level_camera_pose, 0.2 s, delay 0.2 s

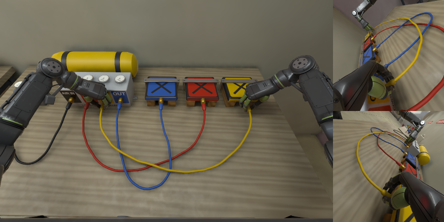R 353 514 407, 1 100 3, -100 1 -3, 11, tips 16 33 124, 25 59 126, 6 58 126, -10 43 56, -22 41 51. L -277 514 414, 0 99 11, -100 0 1, 11, tips 15 -32 124, 25 -58 125, 7 -58 125, -10 -43 56, -22 -42 51. Base. Head 0 53. Camera 1418, 0 80 60, 100 0 0
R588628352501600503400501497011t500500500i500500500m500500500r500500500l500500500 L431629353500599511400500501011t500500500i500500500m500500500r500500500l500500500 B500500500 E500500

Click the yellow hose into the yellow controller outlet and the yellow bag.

R588628353501600504400501497000t500528488i497486495m499487493 L430628355500599514400500501000t502473489i497515494m499512494r500501500l501500500
